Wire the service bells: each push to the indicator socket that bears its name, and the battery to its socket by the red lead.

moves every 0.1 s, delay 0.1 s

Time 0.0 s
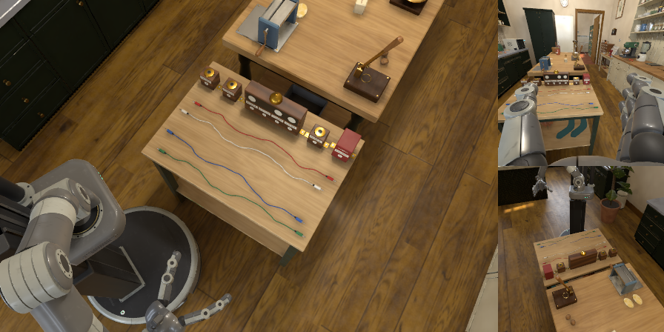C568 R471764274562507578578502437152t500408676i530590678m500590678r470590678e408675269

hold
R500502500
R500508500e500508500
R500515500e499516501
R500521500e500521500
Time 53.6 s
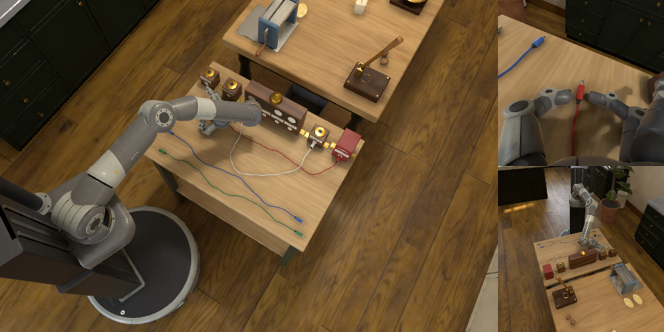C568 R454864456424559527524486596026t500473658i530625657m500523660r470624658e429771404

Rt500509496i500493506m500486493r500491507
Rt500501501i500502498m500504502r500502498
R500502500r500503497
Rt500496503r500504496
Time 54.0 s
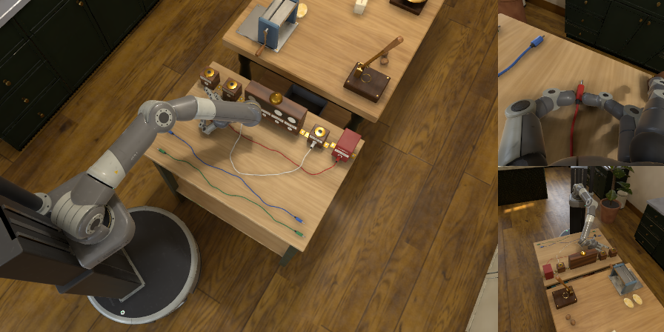C568 R454864456424559528524485596010t500479655i530619661m500512655r470622659e429771404

Rt500504502m500497502r500502499
Rt500506501m500496501
R500502499501500500500m500495500
Rt500505500m500494499
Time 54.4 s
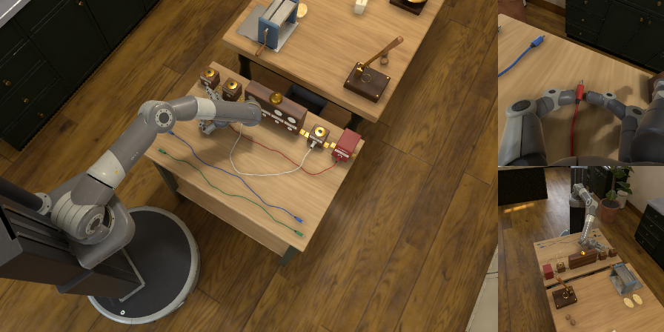C568 R454864456424559528524486596013t500481658i530624657m500517660r470625656e429771404

Rm500495500
Rt500504500m500495500
Rt500499500m500499500
Rt500505496i500497502m500491494r500496503
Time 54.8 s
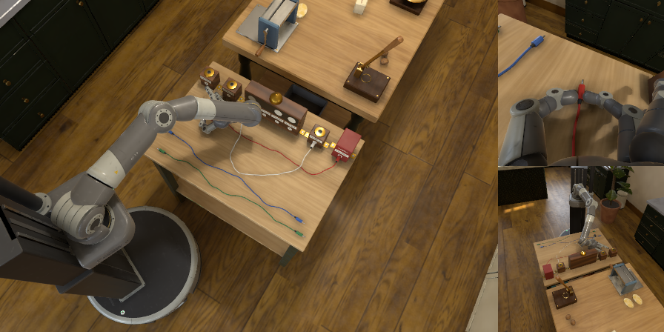C568 R454864456424559528524486596007t500483658i530624657m500513661r470625656e429771404

Rt500511493i500494505m500481487r500493506
Rt500516489i500492506m500474481r500493506
Rt500516490i500492506r500492506
Rt500517489i500492506m500473481r500492506
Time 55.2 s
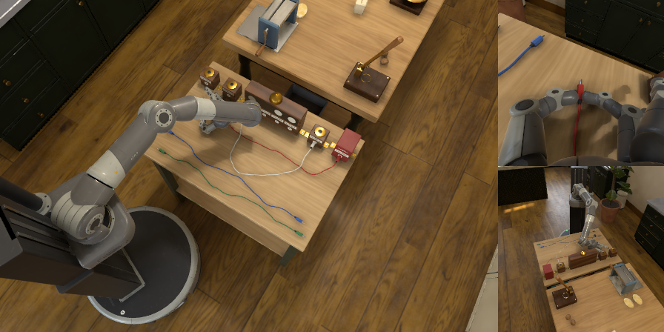C568 R454864456424559528524485596005t500483657i530619661m500512660r470622659e429771404

Ri500492505r500492506
Ri500492505r500492506
Ri500492505
Ri500510493r500509492
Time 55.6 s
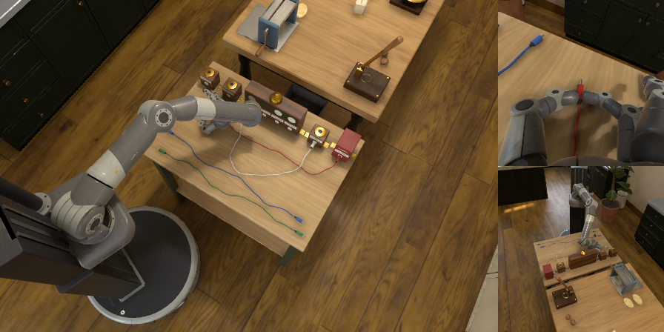C568 R454864456425559529524484596005t500484658i530609668m500512660r470619662e429771404

Ri500513491r500512489
Ri500513491
Rt500517489i500508494
Ri500506495r500500501
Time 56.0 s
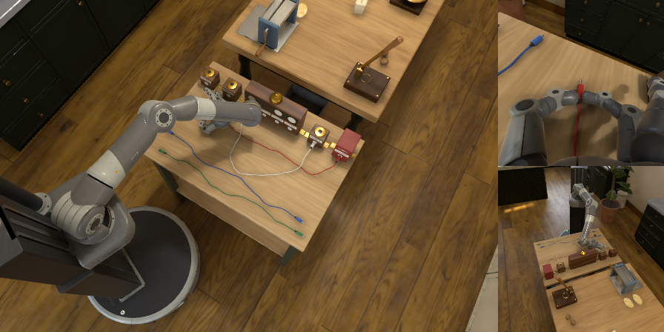C568 R454864456424559528524485596005t500484658i530619661m500512660r470628653e429771404

Ri500506495r500498502
hold
hold
hold
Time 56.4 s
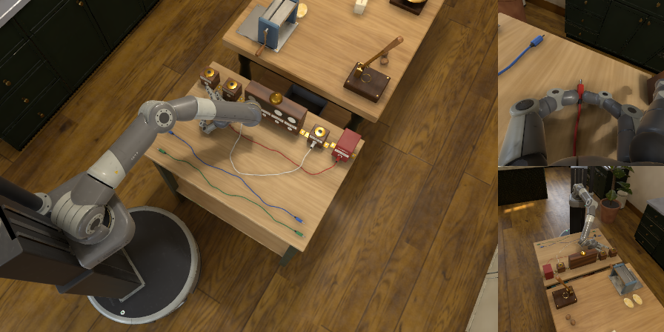C568 R454864456424559528524485596005t500484658i530627655m500512660r470626655e429771404

hold
R498499497
R497494494500501500500
R498487490500506500500
R500481485500511500500
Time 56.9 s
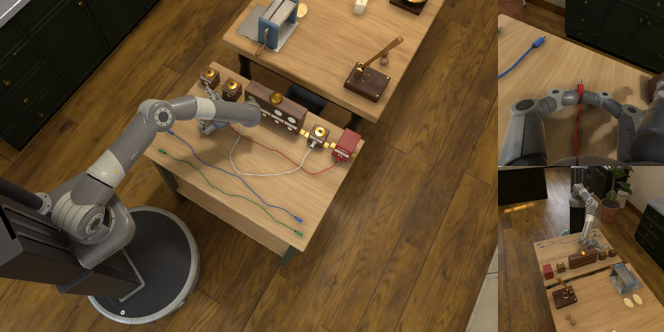C568 R453863455425559528525485596005t500484658i530627655m500512660r470626655e428769405

R503479481500515501500
R508481481500518501500e491473500
R514484482499518501500e492481500
R518486483499518501500
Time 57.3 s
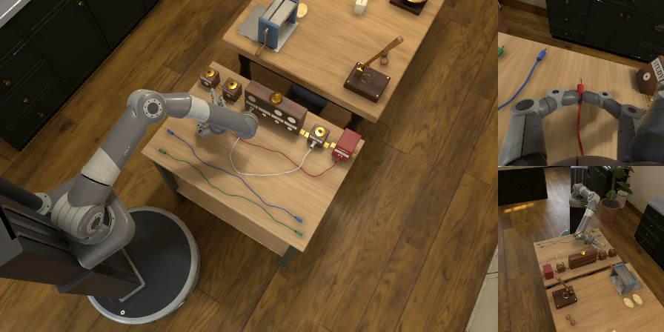C568 R456854447434559547549485586005t500484658i530627655m500512660r470626655e423753405

R521489484499518501500
R523491486500518501500
R523494488500518500500
R524495489499518500500e497498501
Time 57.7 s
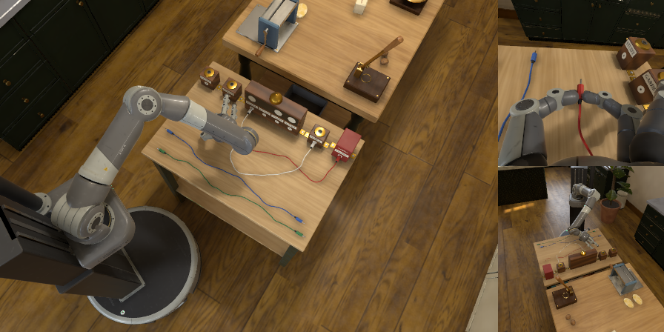C568 R466849440449558564571487569005t500484658i530627655m500512660r470626655e423748404

R525496491499518500500e496502503
R525498492500518500500e497504503
R526499493500519500500
R526500494500519500500
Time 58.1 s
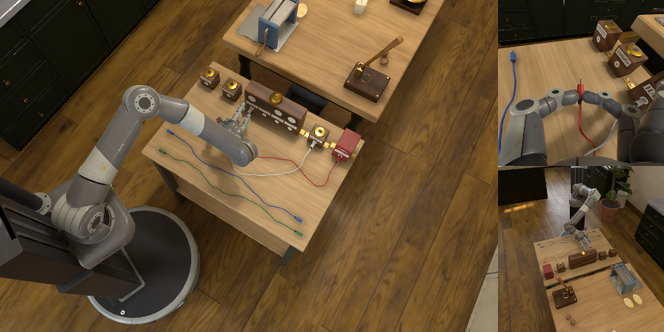C568 R478848436469559575588488547005t500484658i530627655m500512660r470626655e421750405

R526501496500519500500
R526502497499519500500
R525503499499519500500e489512509
R526504500500519500500e488515510
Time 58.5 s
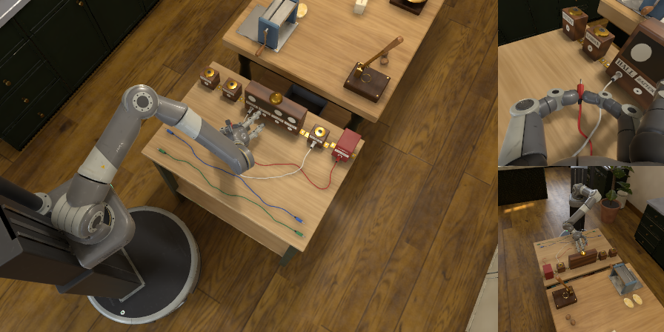C568 R488848435488559580597489523005t500484658i530627655m500512660r470626655e419752407

R526506501500519500500
R525506504500519500500
R524507506499519499500
R524507508499519499500
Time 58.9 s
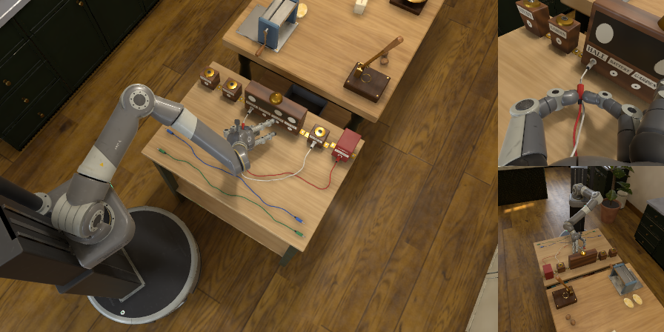C568 R502851436513560579599490492005t500484658i530627655m500512660r470626655e414758411

R523509510499520500500
R520510513500520500500
R515509514499519499500
R511508513499518499500
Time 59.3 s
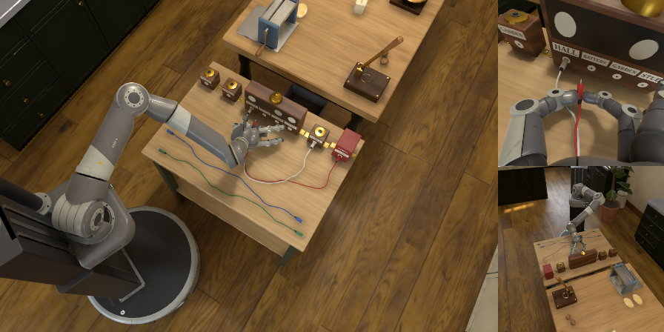C568 R512855440534560572593491464005t500484658i530627655m500512660r470626655e407761414

R507507511499514499500e480505507
R504505508499509499500e485505505
R501503505500505500500
R500502503500502500500
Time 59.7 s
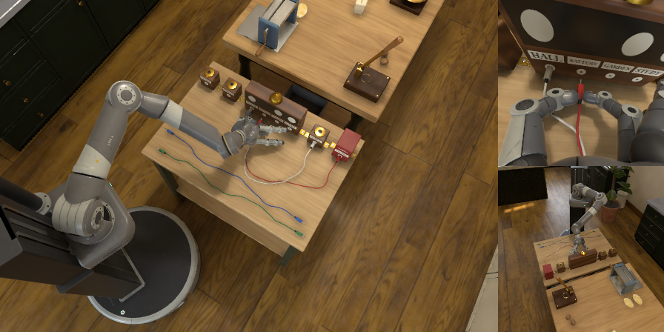C568 R516857444547561564585490448005t500484658i530627655m500512660r470626655e402763416

hold
hold
hold
hold
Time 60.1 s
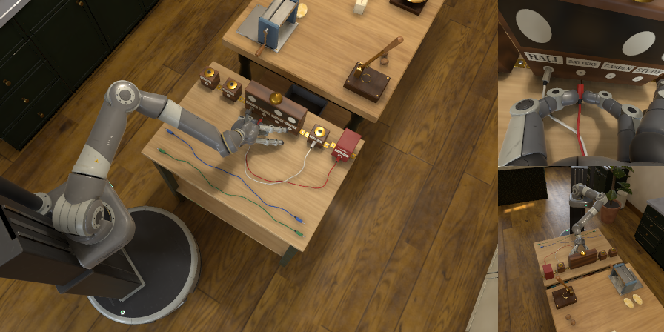C568 R516857444547561564584490447005t500484658i530627655m500512660r470626655e401763416

R501500503500499500500
R503500506500498500500
R504500506
R503499505
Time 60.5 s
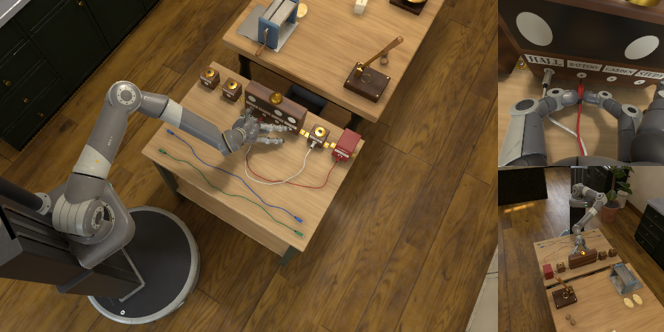C568 R517857446546561565585490449005t500484658i530627655m500512660r470626655e402763416

R503499505
R504500506
R504500506
R503499508
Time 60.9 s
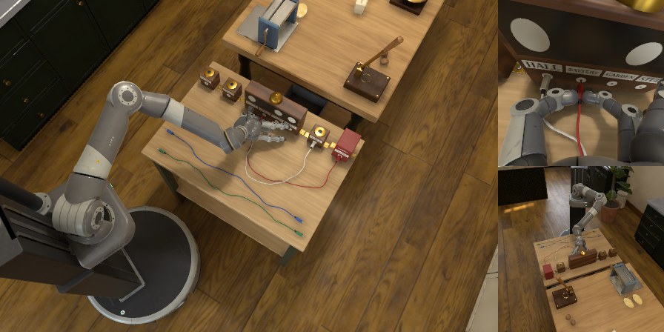C568 R518857448546561565585490449005t500484658i530627655m500512660r470626655e403763416

R504498509
R505499510500501500500
R505498511
R504498511
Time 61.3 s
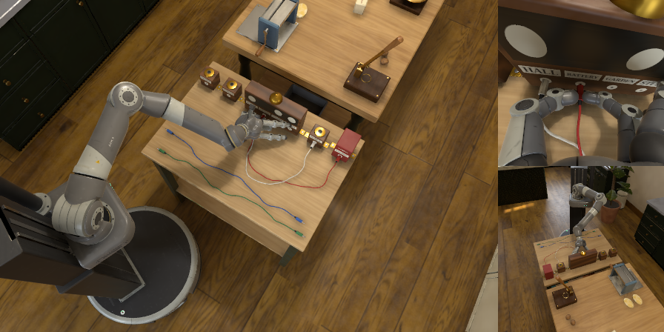C568 R520857450547561564585490448005t500484658i530627655m500512660r470626655e404763415

R503499509500502500500
R502498507500504500500i500498502
Ri500497503
Ri500498502
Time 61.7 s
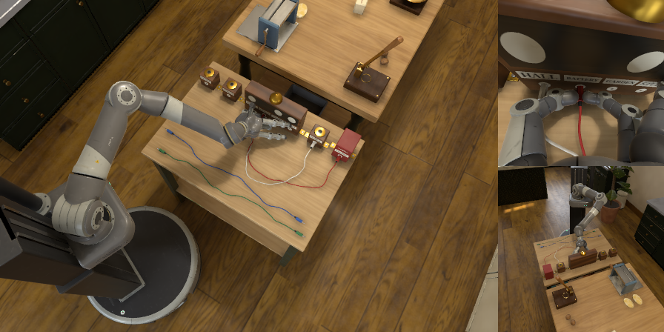C568 R520857451549562561582489444005t500484658i530626655m500512660r470626655e402763416

Ri500499500
Ri500501499
Rt500513492i500501499m500479486
R501499505t500505498m500492496
R500499503t500499500i500499501m500501500
R499498502t500498500m500502500
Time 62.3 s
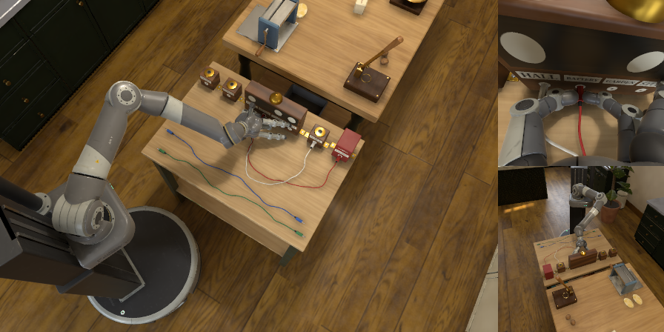C568 R520857451549561562583490445005t500484658i530626655m500512660r470626655e402763416

R498497500t500496500m500504500
R496495497t500494500m500504500
R493491495500497500500t500488501i500499501m500512500r500499501
R484488491500492499500t500487500m500514500
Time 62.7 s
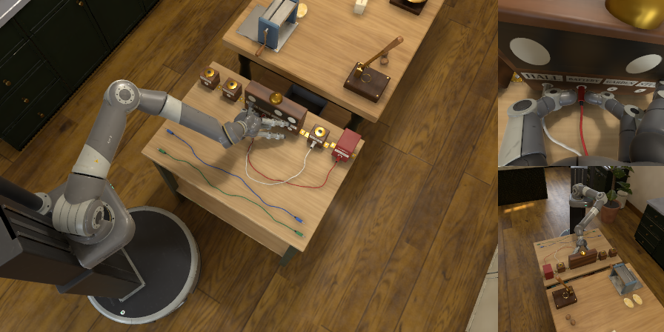C568 R519855451549561562583490445013t500480658i530625656m500516660r470626655e401761416

R475486488500487499500e495492500
R469488488500484500500
R467491488500482500500
R466494489501482500500r500500501
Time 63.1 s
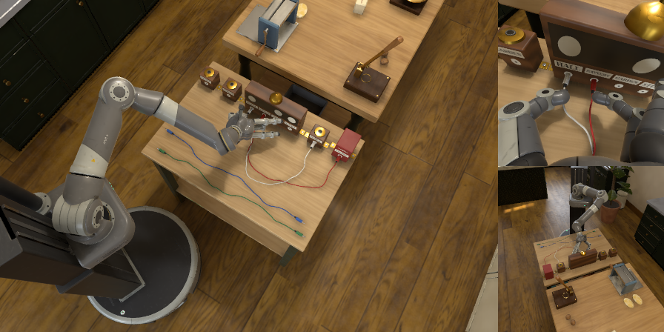C568 R507850446537561570592488463037t500469657i530625657m500529660r470625656e399757416

R465495489501482501500
R464497490500481501500
R464498490500481500500e508493496
R465499490501481500500e508493496
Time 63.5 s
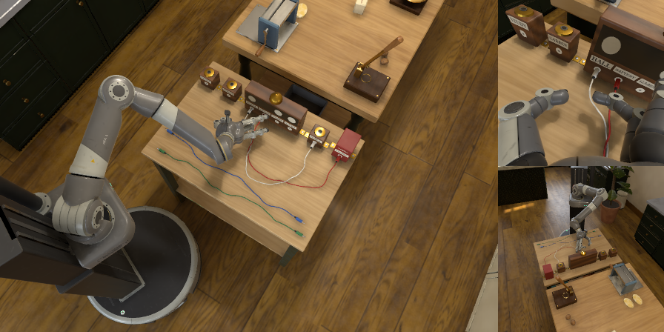C568 R488848441515560578599487492039t500468658i530625657m500530660r470625657e400752414

R464500491500481501500e511491494
R464500491500481501500e510489494
R464501492500481501500
R464502492500482501500
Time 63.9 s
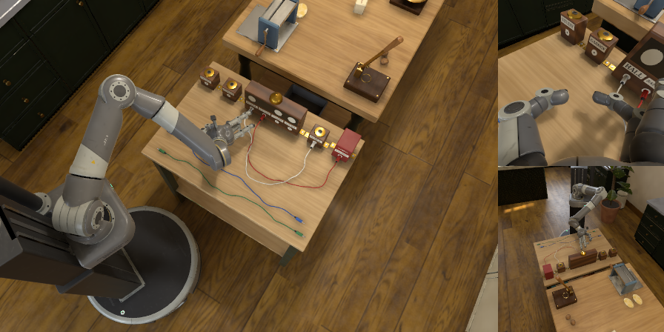C568 R472848437493560580597486519039t500468658i530625657m500530660r470625657e403747412

R464502492500482500500
R464503493500481500500
R464503494500481501500e507491494
R464504494500481501500e504494496
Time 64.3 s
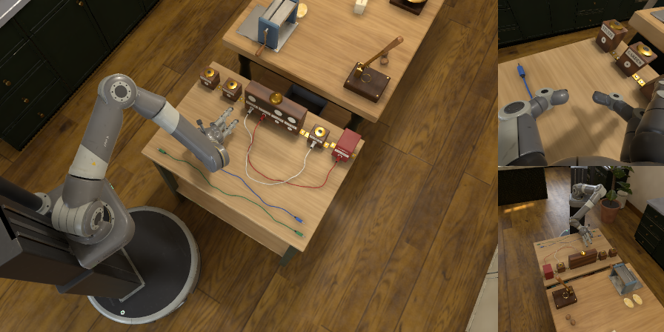C568 R458849435475560576590485541039t500468658i530625657m500530660r470625657e405743410

R463505494500481500500e502494497
R463506495500481500500e501494497
R464507495500481500500e499496499
R466507497500482500500e498499500
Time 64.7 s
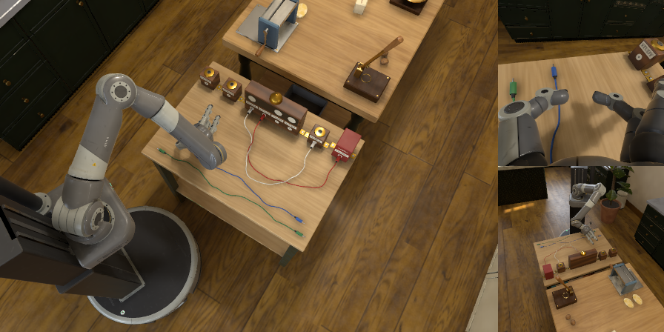C568 R441851432456560567576485564039t500468658i530625657m500530660r470625657e405740409

R470508499500483500500e497501501
R477509500500487501500
R485508500500492501500
R492505500500496500500
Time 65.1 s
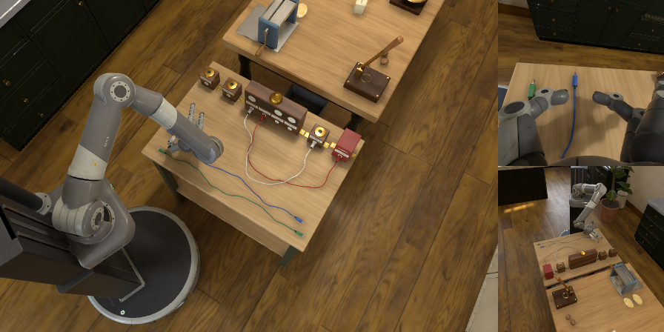C568 R428855432442560555559485579039t500468658i530625657m500530660r470625657e404740409

R497503501
hold
R500500500
hold
hold
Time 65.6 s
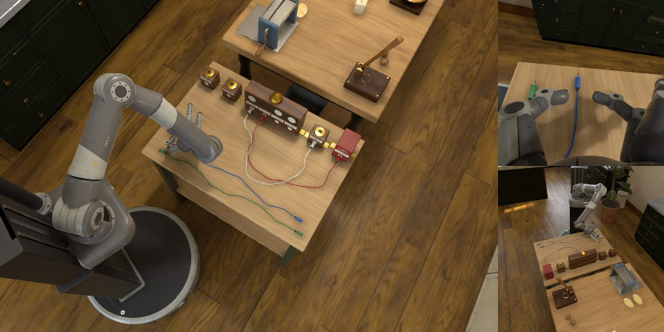C568 R427856432441560554558484580039t500468658i530625657m500530660r470625657e403741410

R497501502t500505500m500496500
R493503504t500506500m500495500
R488508508m500495500
R485512511499500500500t500504500m500495500
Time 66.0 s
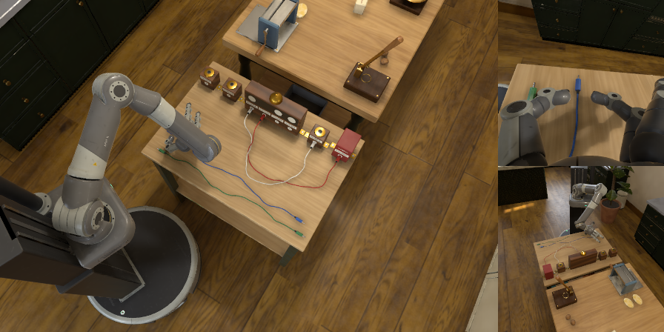C568 R424857434441560554558484580030t500472657i530625657m500525660r470625657e401742411

R487516509m500495500e487514509
R491517506t500502500m500495500
R495512503t500503500m500495500
R498506500t500504500m500495500
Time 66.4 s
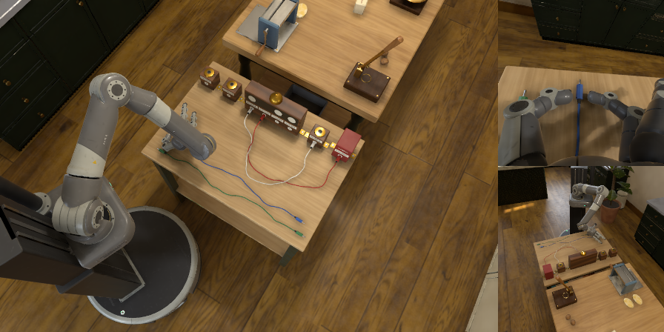C568 R420864437441560554558486580022t500475658i530625657m500520660r470625657e398747414

R500502500t500504500m500495500
Rt500504500m500495500
Rt500504500m500495500
Rt500504500m500495500
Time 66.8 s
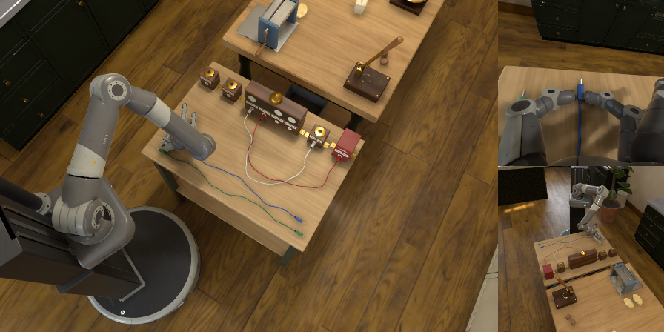C568 R420864437441561553558486580013t500478658i530625657m500514660r470625657e397747414

Rt500504500m500495500
Rt500505500m500499500
Rt500505500m500501500
Rt500500499m500499500
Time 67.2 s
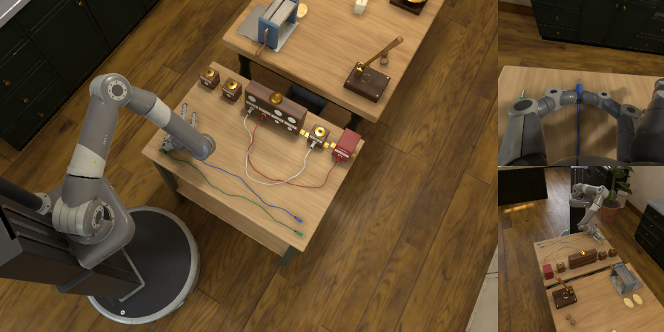C568 R420864437441561554558486580006t500481658i530625657m500511660r470625657e397747414

Rt500505497i500497503m500488494r500497503
Rt500511493i500493506m500478486r500493506
Rt500516490i500493506m500472480r500493506
Ri500492506r500492506
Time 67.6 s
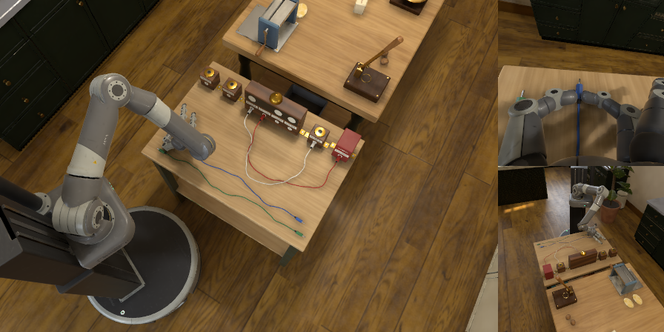C568 R420864437442561554558485580005t500482658i530619661m500510660r470621660e397747414

Rt500518489i500492506m500471479r500492506
Ri500492506r500492506
Ri500508494r500507494
Ri500513489r500512489
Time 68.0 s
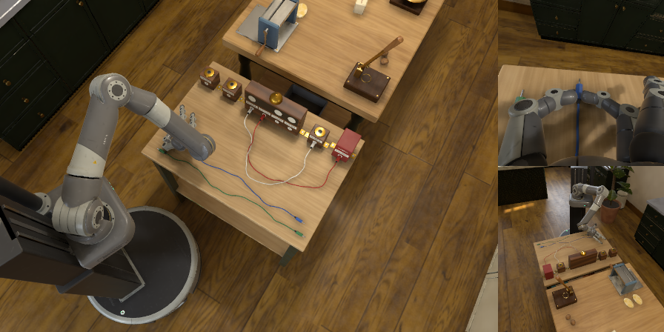C568 R420864437442561554558484580005t500482658i530614666m500510661r470619662e397747414

Ri500511490r500514487
Ri500506494r500508492
Rr500499501
Rr500496504
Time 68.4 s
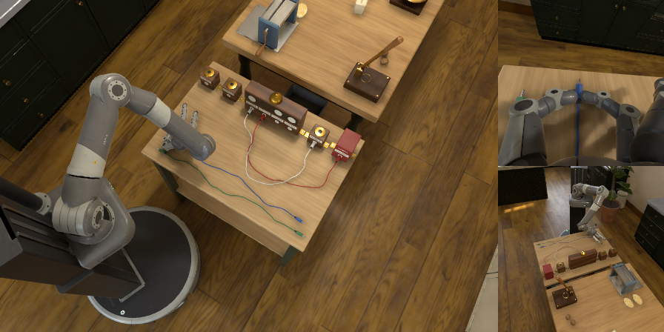C568 R420864437442561554558485580005t500482658i530625656m500510661r470631650e397747414

Rr500496504
hold
hold
hold
R500498499
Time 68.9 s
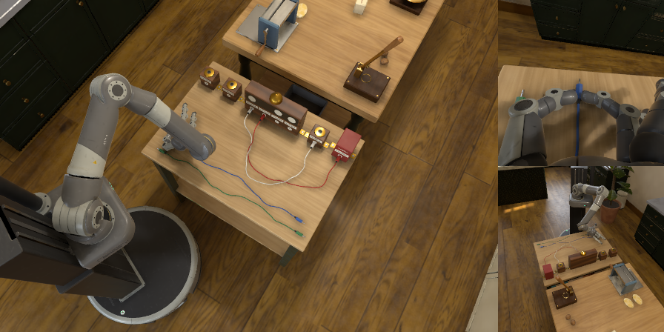C568 R420864437442561554558485580005t500482658i530625656m500510661r470625657e398747414

R500493500500501500500
R503486504500506500500
R505482508500511500500
R507482512500514500500e481490500
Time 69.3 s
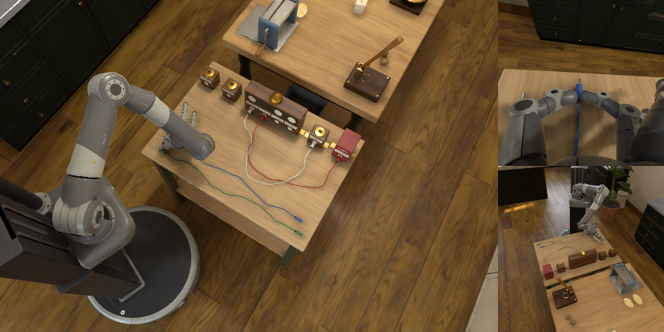C568 R421860438445561557563485576005t500482658i530626656m500510661r470625657e394743413

R510484516500516500500e476494502
R511488518500518500500
R512491519500518500500
R512493519501518499500
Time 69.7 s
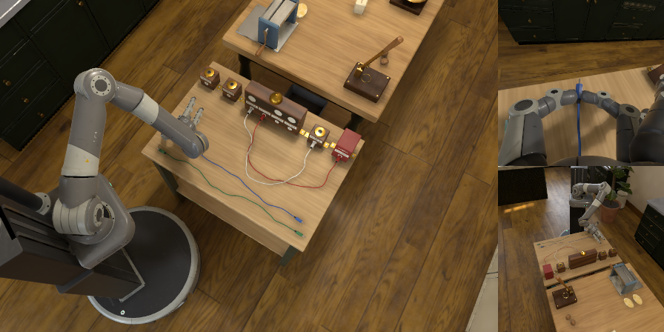C568 R426854446461561569580486558005t500482658i530626655m500510661r470625657e384741414

R512495520501518499500
R513496521500518499500
R513497521500518500500e468507502
R512499521500518499500
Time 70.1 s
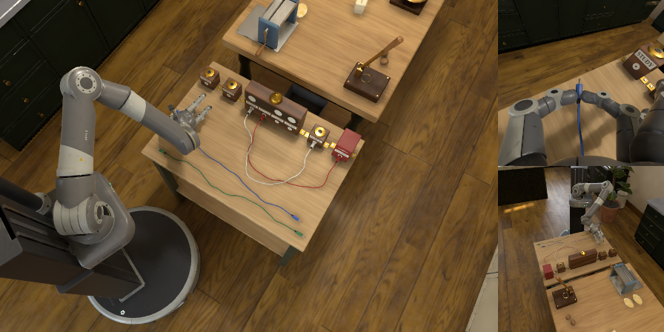C568 R431851454478561576591486538005t500482658i530626655m500510661r470625657e376742414

R512500521500518499500
R513500521500518499500
R513501521500518499500
R513502522500519499500
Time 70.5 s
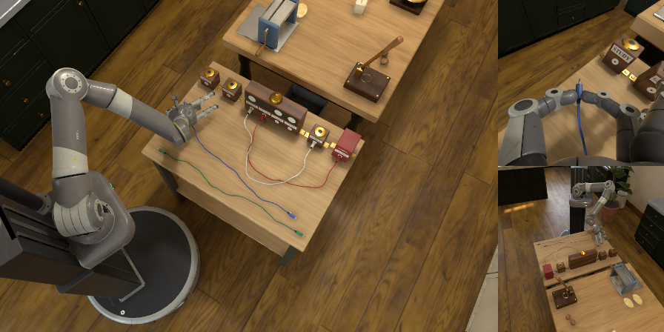C568 R438851464501561579599486509005t500482658i530626655m500510661r470625657e361745414

R512503522500519499500
R512504522499519499500
R512505521499518498500
R512506521500518498500
